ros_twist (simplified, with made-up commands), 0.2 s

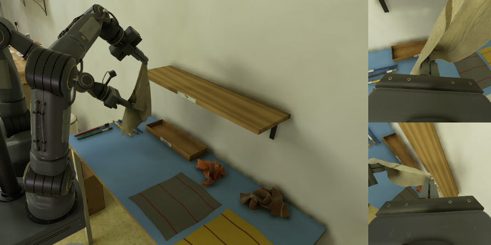R 483 -70 499, 75 -7 -66, 58 -40 71, 2. L 479 22 268, 78 -30 -56, -36 -93 0, 2. Base. Camera -74 -911 784, 60 64 -48, 75 -66 6

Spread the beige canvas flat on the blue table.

right_twist: {linear: {x: -0.002, y: -0.028, z: -0.033}, angular: {x: 0.23, y: -0.01, z: -0.06}}
right_gripper: {position: 0.000}
left_twist: {linear: {x: 0.004, y: 0.067, z: 0.032}, angular: {x: 0.15, y: 0.26, z: -0.12}}
left_gripper: {position: 0.000}
cmd_vel: {linear: {x: 0.000, y: 0.000}, angular: {z: 0.00}}
